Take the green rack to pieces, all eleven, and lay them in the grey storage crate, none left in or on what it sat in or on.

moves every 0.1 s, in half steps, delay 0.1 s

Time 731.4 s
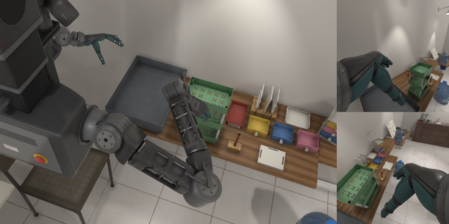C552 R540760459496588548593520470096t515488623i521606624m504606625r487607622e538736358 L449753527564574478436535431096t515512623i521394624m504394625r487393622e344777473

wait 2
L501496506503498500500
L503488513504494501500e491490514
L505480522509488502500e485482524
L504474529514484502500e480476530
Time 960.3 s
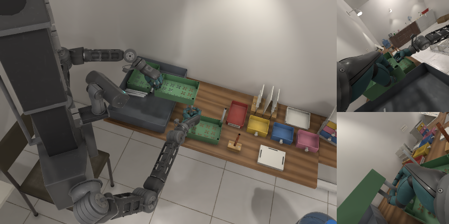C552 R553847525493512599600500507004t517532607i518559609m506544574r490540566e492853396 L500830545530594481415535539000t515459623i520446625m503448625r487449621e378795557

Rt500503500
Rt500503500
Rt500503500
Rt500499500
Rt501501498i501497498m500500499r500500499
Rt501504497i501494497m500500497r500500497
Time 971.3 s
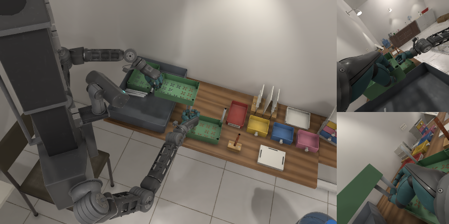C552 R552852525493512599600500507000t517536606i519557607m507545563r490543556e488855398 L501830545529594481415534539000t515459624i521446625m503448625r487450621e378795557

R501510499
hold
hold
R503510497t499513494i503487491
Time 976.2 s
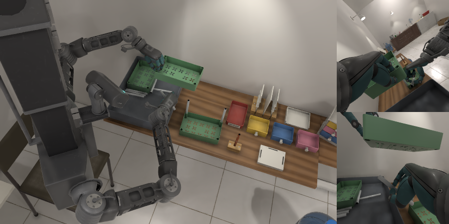C552 R517835532491574566570457557000t518536607i519557607m507545563r490543556e515819397 L501795545529594481415534539000t515461624i523447625m504447625r488448621e383789557

R470544544478488474500
R470544544478486474500
R469544545478486474500
R470546541479488476500
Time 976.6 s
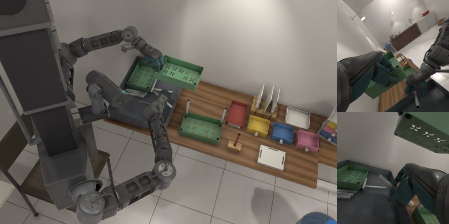C552 R511845541500585552554456572000t518536607i519557607m507545563r490543556e510812409 L501795545529594481415534539000t515461624i523447625m504447625r488448621e383789557

R473548535482488479500e457502548
R483552525487492484500e460528534
R491558514492496491500e467538518
R494560506497498497500
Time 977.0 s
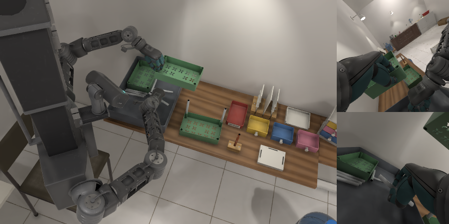C552 R505858549510591540541460582000t518536607i519557607m507545563r490543556e499815421 L500795545529594481415534539000t515461624i523447625m504447625r488448621e383789557

R499558501
R500550500
R500534500 Lt500486495i497512495
R500518500
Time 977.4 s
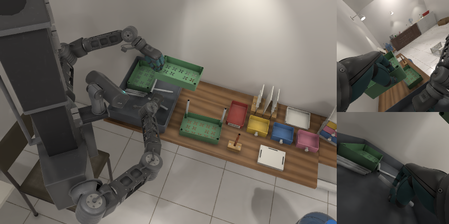C552 R505869549510591539540460582000t518536607i519557607m507545563r490543556e496820421 L501795545529594481415534539000t515461624i523447625m504447625r488448621e383789557

hold
hold
hold
hold
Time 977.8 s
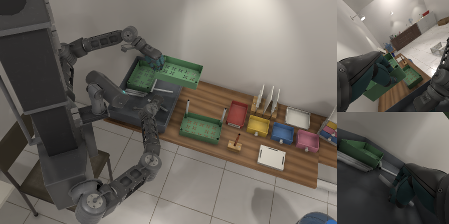C552 R505871549510591539540460582000t518536607i519557607m507545563r490543556e496821421 L501795545529594481415534539000t515460624i520446625m504447625r488449621e383789557

R501500501
R501504501
R500508500
R500508500
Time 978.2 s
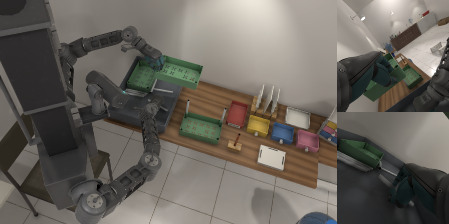C552 R505872549510591539540460582000t518536607i519557607m507545563r490543556e495821421 L501795545529594481415534539000t515460624i520446625m504447625r488449621e383789557

R500508500
R500508500e494514497
R500508500t500507497i501494497e493518499
Rt500502499i500498499
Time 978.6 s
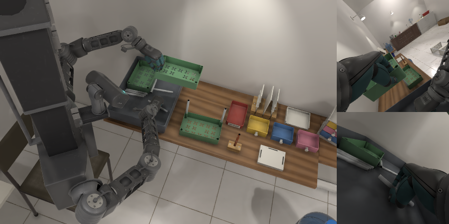C552 R505873549511591539540460582000t518536607i519557607m507545563r490543556e494823421 L501795545529594481415534539000t515460624i520446625m504447625r488449621e383789557

Rt500499500i500501500
Rt500496501i500503500 Lt500486495r500502499
Rt500494501i499505500
Rt500495500i499506500m500499505r500498504
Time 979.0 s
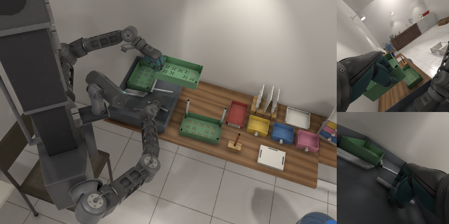C552 R505874549511591539540460582002t518534607i518558607m507545563r490543556e494824421 L501795545529594481415534539000t515460624i520446625m504447625r488449621e383789557

Rt499495499m500499506r500497506
Rt500495500i500503500m500500506r500498508
Rm500500506
Rt500495501m500500505r500500504
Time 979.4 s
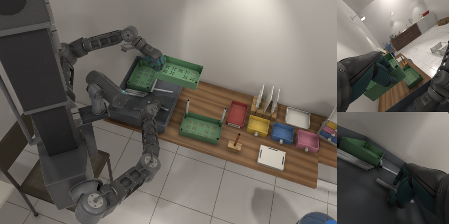C552 R505873550510591539540460582008t518531605i518564607m507544568r490540561e494824421 L501795545529594481415534539000t515460624i520446625m504447625r487449621e383789557

Rm500499504
Rt499496501
Rr500500501
hold
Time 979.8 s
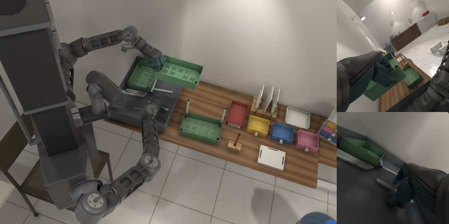C552 R505873550510592539540460583010t518529605i518565607m507543574r490540565e494824421 L501795545529594481415534539000t515460624i520446625m504447625r487449621e383789557

R500506497
R500500497t499493501i499502500 Lt501477490i499517492m500505497r501504498
R500484497 Lt504465481i499524487m501510495r501506497
R500462494t500494501 Lt505461478i500526486m501511494
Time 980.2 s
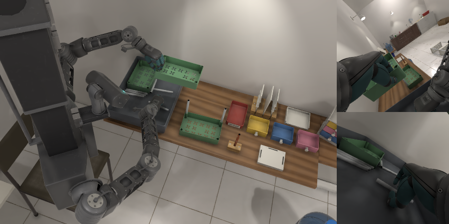C552 R505872549510592539540460583016t517524606i517567608m507543574r490540566e495823421 L500795545529594481415534539000t514459624i517446625m504448625r488450620e383789557

R500438492t500500501 Lt506462478i502527485
R502422482t501503500 L501500499500498500500t504462478
R502416462e550466465 L501502496500494500500
R505420445t500503499e557468450 L501506493500488500500
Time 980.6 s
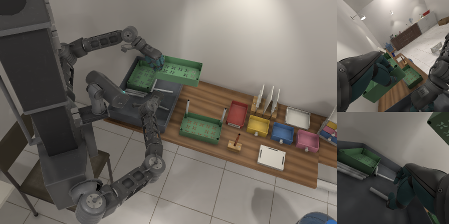C552 R505858546511591540540460582016t517524607i517567608m507543574r490540566e499820418 L501795545529594481414534538000t516459624i520446625m505448625r488450620e383789557

R512430435e557470441 L503510486499478501500
R523442429501498499500t500501500e557464435 L503514480500470503500
R539458428501494496500e554468427 L506514477500466503500
R554476427501492496500e549480418 L506514477500464503500
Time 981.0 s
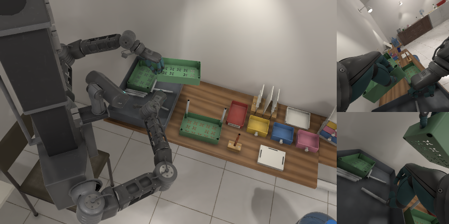C552 R508843532512591541539458582014t517526606i517567608m507543574r490540566e512813406 L501797542530594487408532522000t516459624i520446625m505448625r488450620e380790557

R568490424503490494500e543492410 L506516477500464503500
R577500424504490496500e536496408 L506516477500464503500
R580506424504490496500e530490408 L507516476500464503500
R583510430504490493500 L507514476500464503500
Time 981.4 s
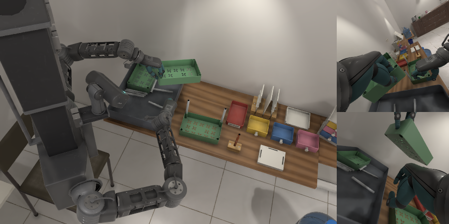C552 R523841516512589544531454583014t517527607i517567608m507543574r490540566e521810387 L503801537530595495405530497000t516459624i520446625m505448625r488450620e379790557

R584512440503490494500 L506514477499462501500
R585520455503492497500t499491500i499510500 L506518477499462501500
R589528474503494497500t498490500 L507522479500464503500
R591540489t499492500e503470506 L509528477499464504500
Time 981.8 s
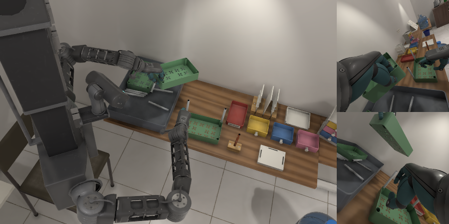C552 R541845504513587548524451584021t517522607i517572608m507543574r490540566e525807372 L504805532529596503409528470000t516459624i520446625m505448625r488450620e384788557

R590544504 L509536477499464504500
R582540509 L509544475500464503500t503462477r501503499
R561528508 L507550473501464501500
R540514503 L509556472500464503500
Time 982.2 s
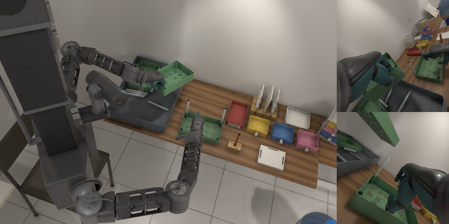C552 R560853505513586549522449583028t516517607i516577608m507543574r490540566e524794381 L505815527524597510421525444000t516458624i520446625m505448625r488450621e398786558

L509558472500464503500e575492494
R506502500 L507560473500464503500e576490489
L507558473500464503500
L509558475499464504500
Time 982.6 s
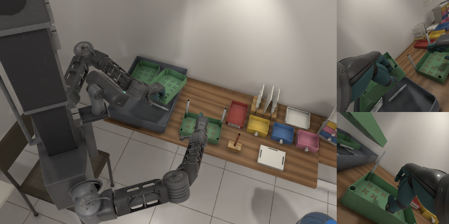C552 R563854505513586549522449583028t516517607i516577608m507543574r490540566e523789384 L507827522519597515436524427000t516458624i520446625m505448625r488450621e410784557

L510556476499466504500
L509548477500470503500
L506532483501478501500
L501518490501488501500t502463478m500511494r500504498
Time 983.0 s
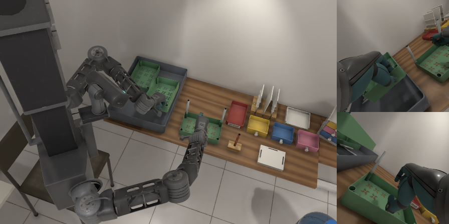C552 R563854505513586549523450583028t516517607i516577608m507543574r490540566e523789385 L508838517513598518455522413000t516458624i520446625m505448625r488450621e426787553

L500508497
hold
L500498500501500501500
hold
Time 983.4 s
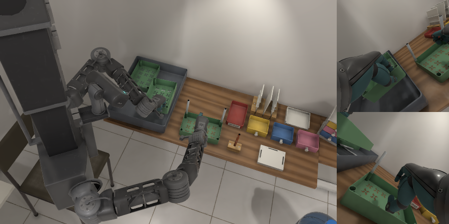C552 R563854505513586549523450583028t516517607i516577608m507543574r490540566e523789385 L508839516512598519458522412000t516458624i520446625m502449625r487450621e430788551

hold
L499500504494504503500
L497504508491506506500
L496516510490508507500
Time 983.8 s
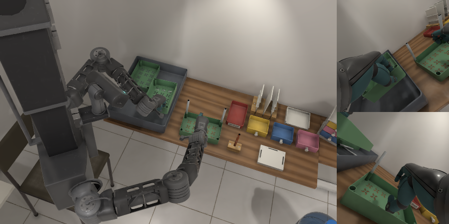C552 R563854505513586549523450583028t516517607i516577608m507543574r490540566e523789385 L508839517510598516456519412000t516458624i520446625m502449625r487450621e429788552

L497530508490508507500
L499550504493506504500e489510506
L499562501
L500556500
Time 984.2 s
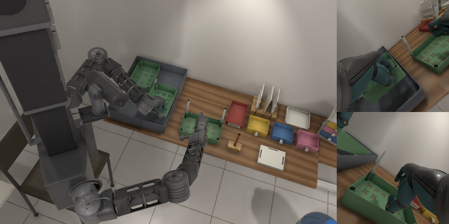C552 R563854505513586549523450583028t516517607i516577608m507543574r490540566e523789385 L507848518507599510451512413000t516458624i520446625m502449625r487450621e426790553

L500544500
R500500500 L500530500
L500518500t501463478i498528484m503511493
L500510500
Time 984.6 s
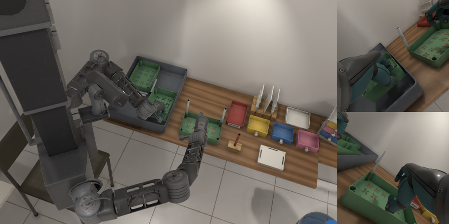C552 R563854505513586549523450583028t516517607i516577608m507543574r490540566e523789385 L507856518507599510451512413000t515458624i520446625m502448625r487450621e427794553

hold
Li498527485m498510494
hold
L501498501
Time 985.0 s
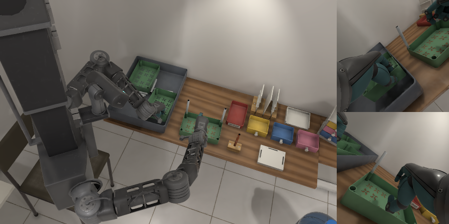C552 R563854505513586549523450583028t516517607i516577608m507543574r490540566e523789385 L507857518507599510451512413000t516458624i521446625m505448625r487450621e427794553

L500498506
L501500513501498501500m501511493
L503500520
L504500524500498500500
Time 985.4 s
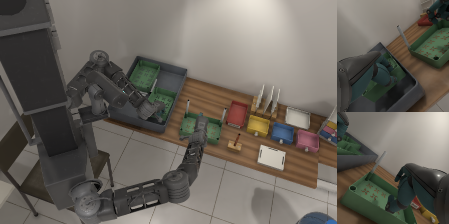C552 R563854505513586549523450583028t516517607i516577608m507543574r490540566e523789384 L508857520506599510452512413000t515458624i520446625m504448625r487450621e426794554

L505502528501498499500
L508506531503498500500
L510508535506498500500
L510508538507500499500
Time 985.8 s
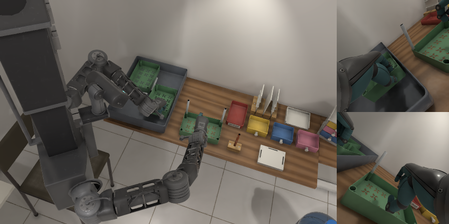C552 R563854505513586549523450583028t516517607i516577608m507543574r490540566e523789385 L509858526506599511453512413000t515458624i520446625m504448625r487450621e424795554

L511510540506500497500e491498503
L511510540506500497500e491496503
L514508540506500497500
L512508538504500499500
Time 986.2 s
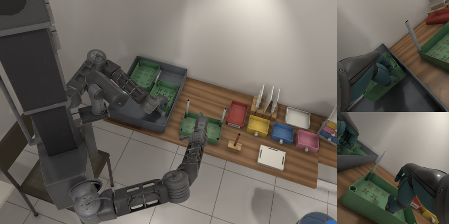C552 R563854505513586549523450583028t516517607i516577608m507543574r490540566e523789384 L512860534508599515453517413000t515458624i520446625m504448625r487450621e422795555

L514508540504500499500
L512508541507500499500
L511508540
L511508540504500499500
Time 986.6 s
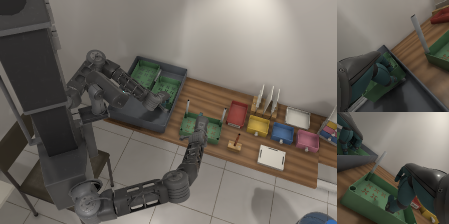C552 R563854505513586549523450583028t516517607i516577608m507543574r490540566e523789384 L515862543509598518454520414000t515458624i520446625m504448625r487450621e421796555

L512508538504500499500
L510506535504500499500
L508504526504500499500
L506502517t500463478i498528484m501511494
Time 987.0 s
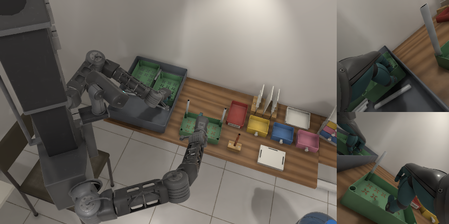C552 R563854505513586549523450583028t516517607i516577608m507543574r490540566e523790384 L517864551509597521454523414000t515458624i520446625m504448625r487450621e420797556

hold
L501500501
hold
hold
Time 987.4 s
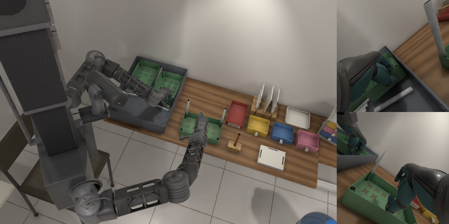C552 R563854505513586549523450583028t516517607i516577608m507543574r490540566e523790385 L518864553509597521454523414000t515458624i521446625m505448625r487449621e420797556

hold
hold
hold
hold
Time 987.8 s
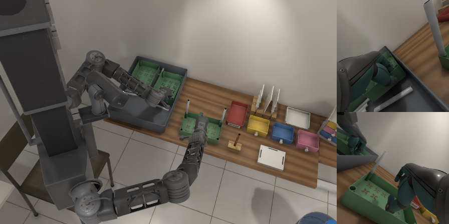C552 R563854505513586549523450583028t516517607i516577608m507543574r490540566e523789385 L518864553509597521454523414000t515458624i521446625m505448625r487449621e420797555

L500502503503500500500
L503506506504500499500
L504510510506500497500e509498497
L506512511506498497500
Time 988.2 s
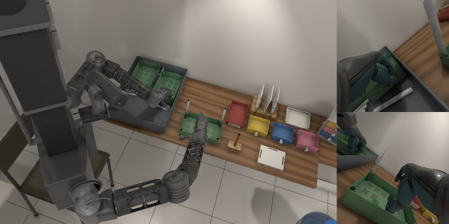C552 R563854505513586549523450583028t516517607i516577608m507543574r490540566e523789385 L518865553510597523454525415000t515458624i521446625m505448625r487449621e420797555

L507510513507498496500
L504512513509498497500
L503510509
L503506506t499471485i498521490m500509496r501504499
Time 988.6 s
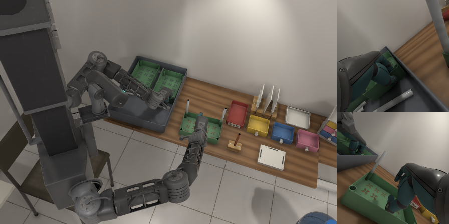C552 R563854505513586549523450583028t516517607i516577608m507543574r490540566e523790384 L519868556512595528456530416000t515458624i521446625m505448625r487449621e422798555

L501502504501500499500t499490496i499507497m500503498r500501500
Lt500501500i500499500m500499500r500499500
Lt500503500i500497500m500497500r500497500
Lt500504500i500495500m500495500r500495500
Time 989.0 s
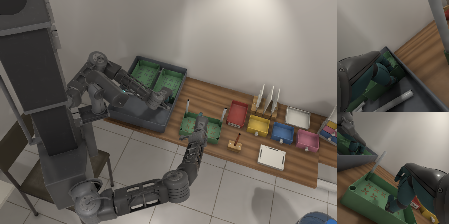C552 R563854505513586549523450583028t516517607i516577608m507543574r490540566e523790384 L519868557512595528456531416000t516460624i521444626m505446625r487448621e422798555

Lt499512500i500489499m500488500r500491499
Li500491500m499490500r500491500
Lt499507500i500495500r500491500
Lr500494501
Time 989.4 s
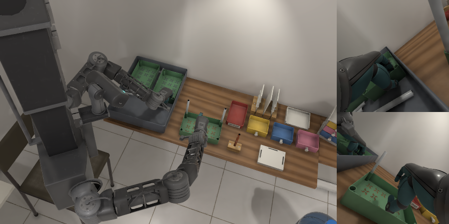C552 R563854505513586549523450583028t516517607i516577608m507543574r490540566e523789384 L519868557512595529456531416021t515471624i521434625m505436625r487439621e422798555

hold
hold
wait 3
L500490500
L500478500
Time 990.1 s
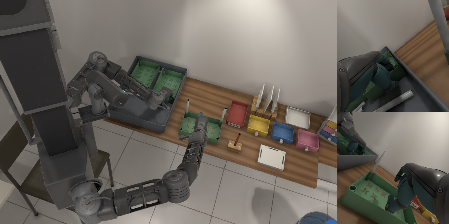C552 R563854505513586549523450583028t516517607i516577608m507543574r490540566e523789384 L519868557512595529456531416022t515472624i521435625m504435625r487434622e422798555

L500462500
L497446500
L493430499
L487418498e477470505
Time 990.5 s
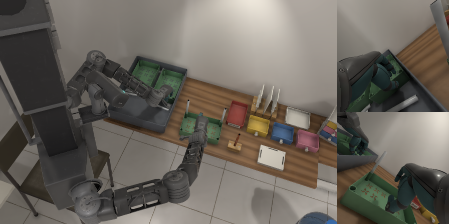C552 R563854505513586549523450583028t516517607i516577608m507543574r490540566e523789385 L519860557512595529456531416022t515472624i521435625m504435625r487434622e420796555

L480416497e470468507
L477416497e467470507
L482436498
L489460497
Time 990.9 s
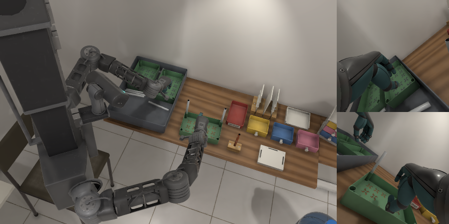C552 R562854505513586549523450583028t516517607i516577608m507543574r490540566e523789384 L515840556513595529456531416022t515472624i521435625m504435625r487434622e413789557

L496482499
hold
hold
hold
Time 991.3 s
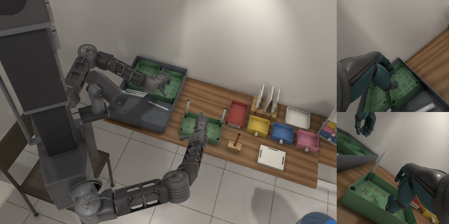C552 R563854505513586549523450583028t516517607i516577608m507543574r490540566e523790384 L514837556512595529456531416022t515472624i521435625m504435625r487434622e413788557

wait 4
Lt500501501i500498501m500501500
Lt500509502i499488502m500508494r500505497
Lt500524502i497474502m501521476r501518485
Lt500534499i495467498m502521459r503527463
Lt500531497i495473496m502512463r503519454
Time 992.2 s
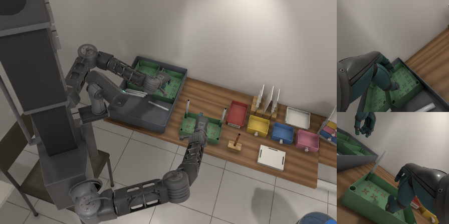C552 R563854505513586549523450583028t516517607i516577608m507543574r490540566e523789384 L514837556512595529456531416033t514481626i520422628m504445616r487442617e413788557

Lt501519497m501501476
Lm500499489r500499482
Lm500499494r500499493
Lr500499496
